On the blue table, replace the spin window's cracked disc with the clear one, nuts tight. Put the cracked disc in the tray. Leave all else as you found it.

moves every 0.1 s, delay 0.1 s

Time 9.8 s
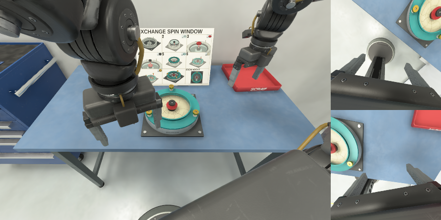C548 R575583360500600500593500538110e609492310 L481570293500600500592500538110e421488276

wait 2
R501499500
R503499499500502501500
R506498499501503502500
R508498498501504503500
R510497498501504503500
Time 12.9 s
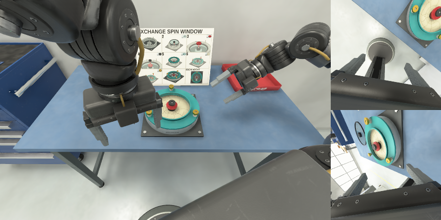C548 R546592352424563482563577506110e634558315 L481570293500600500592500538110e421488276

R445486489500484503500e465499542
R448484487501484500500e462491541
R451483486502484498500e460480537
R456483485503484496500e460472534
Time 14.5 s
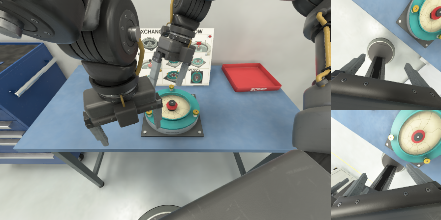C548 R500568336477593473570536562110e578502336 L481570293500600500592500538110e421488276

R504486504510502490500e481464478
R505487504509502491500e483468478
R506488504509502492500e486472479
R506488504508502493500e488476480
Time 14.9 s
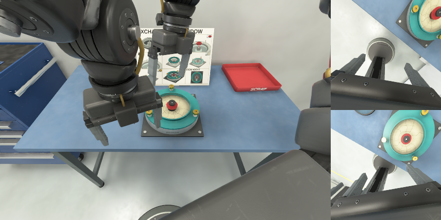C548 R502563338489598486575517564110e571489328 L481570293500600500592500538110e421488276

R506488503508502494500e489479481
R505490503506502495500e491482483
R505491503505502496500e492486486
R504493503504502496500e494489488
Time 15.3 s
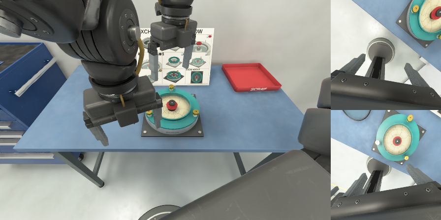C548 R504559339497600496578505562110e567481321 L481570293500600500592500538110e421488277

R503495502503501497500e495492491
R501497501502501499500
hold
hold
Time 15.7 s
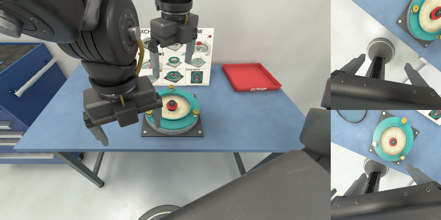C548 R505557340500600500579500561110e566479319 L481570293500600500592500538110e421488277

hold
B500500499
B500500495
B500500487
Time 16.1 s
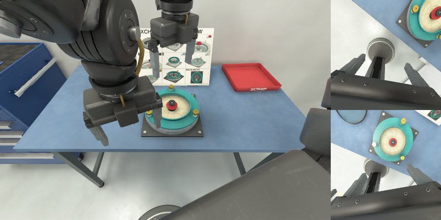C548 R505557340500600500579500561110e566479319 L481570293500600500592500538110e421488276

B500500479
R502500500 B500500471
B500500464
B500500456
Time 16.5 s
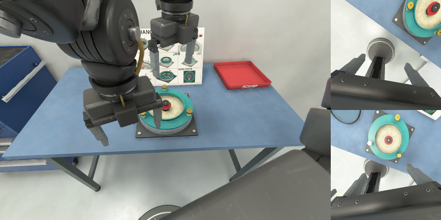C548 R506557340500600500579500561110e567479319 L481570293500600500592500538110e421488276

B500500450
B500500443
L501500500 B500500438
R501500500 B500500432
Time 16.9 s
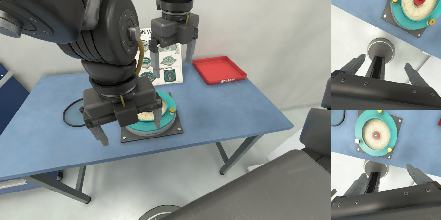C548 R506557340500600500579500561110e567479319 L481570293500600500592500538110e421488276

B500500426
B500500422
R501499499 B500500418
B500500416
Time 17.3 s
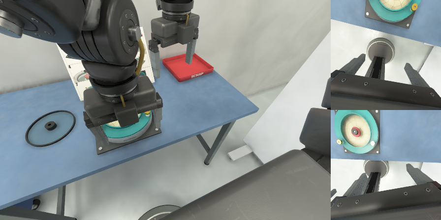C548 R506557340500600500579500561110e567479318 L481570293500600500592500538110e421488276

L501499499 B500500415
B500500413
B500500410
L500500500 B500500410
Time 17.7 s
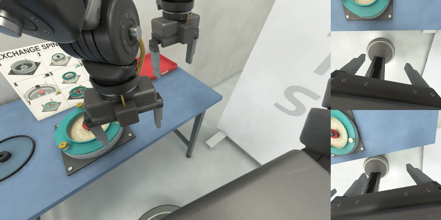C548 R506557340500600500579500561110e567479318 L481570293500600500592500538110e421488276

R501500500 B500500412
B500500411
B500500413
B500500417
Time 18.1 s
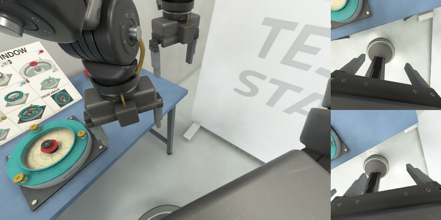C548 R506557340499600500579501561110e567479318 L481570293500600500592500538110e421488276

B500500420
B500500425
B500500428
R499500499 B500500434
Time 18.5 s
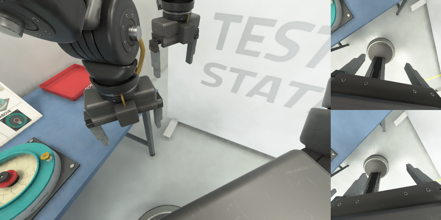C548 R506557340499600500579501561110e567479318 L481570293500600500592500538110e421488276

B500500438
B500500446
B500500452
B500500458
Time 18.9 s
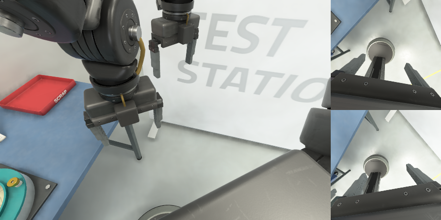C548 R506557340499600500579501561110e567479319 L481570293500600500592500538110e421488276

B500500465
R499500500 B500500474
L499500499 B500500481
B500500489
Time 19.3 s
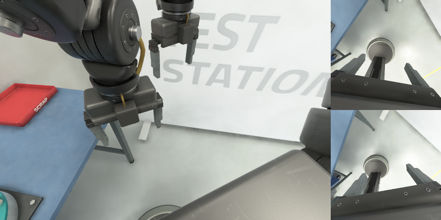C548 R506557340499600500579501561110e566479319 L481570293500600500592500538110e421488276

R498499500 B502500496
L499500500 B509500500
R499500500 B522500501
B536500500
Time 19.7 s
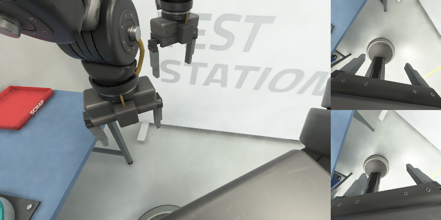C548 R505556340499600500579500561110e566480320 L481570294500600500592500538110e420488278

B548500500
B556500500
B562500500
B567500500
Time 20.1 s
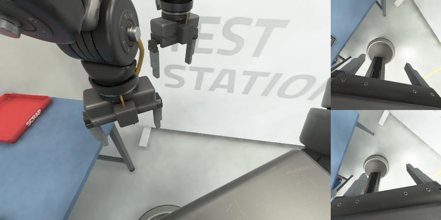C548 R505557340500600500579500561110e566479318 L481570293500600500592500538110e421488276

B568500500
B564500500
B559500500
B553500500
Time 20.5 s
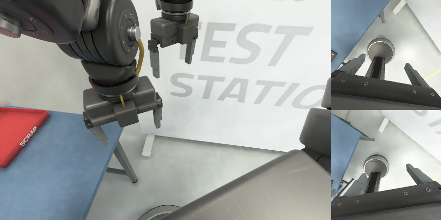C548 R506557340500600500579501561110e567479318 L481570293500600500592500538110e421488276

B542500500
B530500499
B515500500
B505500502
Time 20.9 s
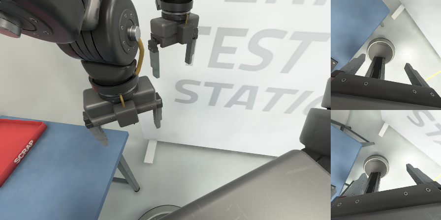C548 R506557340500600499579501561110e567479317 L481570293500600499592500538110e421488275

B500500507
B499500515
B499500525
B500500533
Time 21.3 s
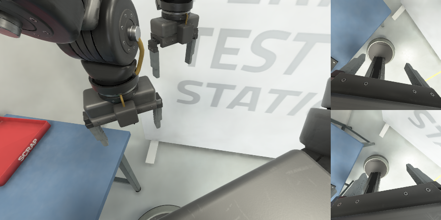C548 R505557340499600500579501561110e566479319 L481570293500600500592500538110e420488277

R498500501 B500500540
L499500499 B500500547
B500500553
R499500499 B500500560
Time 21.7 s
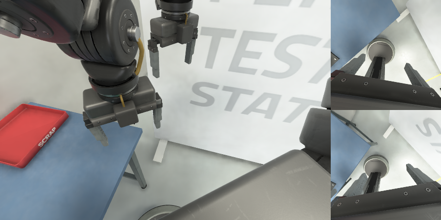C548 R505557340500600500579500561110e566479319 L480570293500600500592500538110e420488277

L499500500 B500500566
B500500571
B500500576
R499499499 B500500579
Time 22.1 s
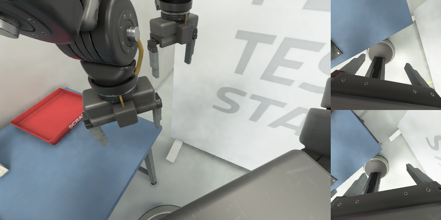C548 R505557340500600500579500561110e566479319 L480570293500600500592500538110e420488276

B500500582
B500500586
R500500500500499500500 B500500589
B500500589
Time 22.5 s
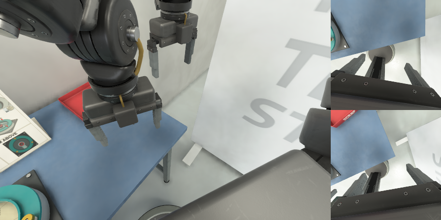C548 R505557340500600500579500561110e566479319 L480570293500600500592500538110e420488276

B500500589
B500500588
B500500587
B500500586
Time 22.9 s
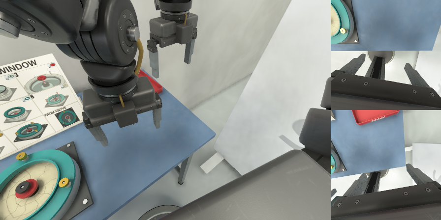C548 R505557340500600500579500562110e566479319 L480570293500600500592500538110e420488276

B500500584
B500500580
B500500576
B500500570
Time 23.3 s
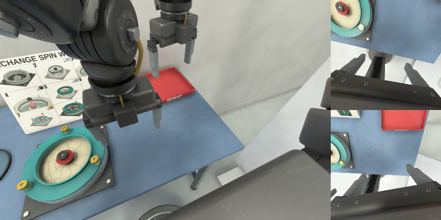C548 R505557340500600500579500562110e566479319 L480570293500600500592500538110e421488276

B500500565
B500500560
B500500552
R501500499 B500500546
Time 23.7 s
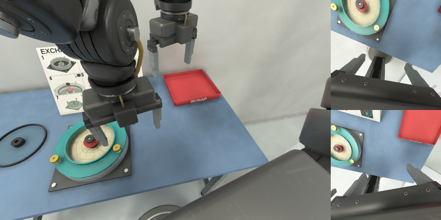C548 R505557340500600500579500562110e566479319 L480570293500600500592500538110e421488276

B500500539
B500500531
R501499500500501500500 B500500524
B500500516
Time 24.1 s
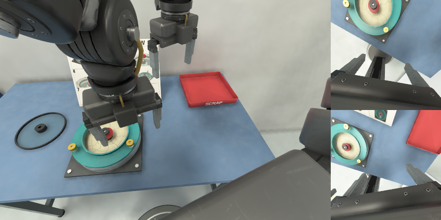C548 R505557340500600500579500561110e566479319 L480570293500600500592500538110e420488276

R501500500 L501500500
hold
hold
R501500500
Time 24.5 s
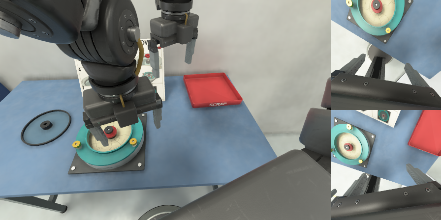C548 R505557340500600500579500561110e566479319 L481570293500600500592500538110e420488276

hold
hold
hold
hold
